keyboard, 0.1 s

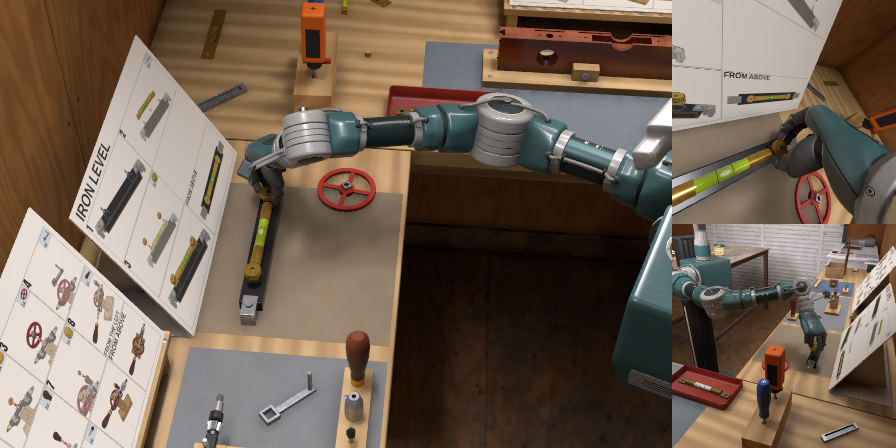R -136 1362 1329, -1 100 1, -59 -1 81, 23, tips 14 27 125, 23 65 125, 6 65 126, -10 40 60, -21 40 54. Base. Camera 1426, -1 74 68, 100 1 0

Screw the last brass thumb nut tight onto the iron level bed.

> q12 z3 thumb -1 -3 0 index 0 1 0
